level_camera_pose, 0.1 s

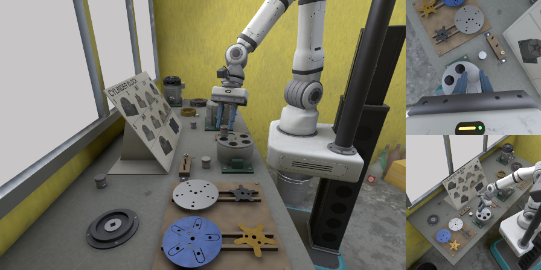R 67 247 638, -19 90 -39, -90 0 43, 27. Base. Camera 369, 0 40 92, 100 1 0
R517562409481590461410500543027 B500500500

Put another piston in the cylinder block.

R517563409482590461409500542018
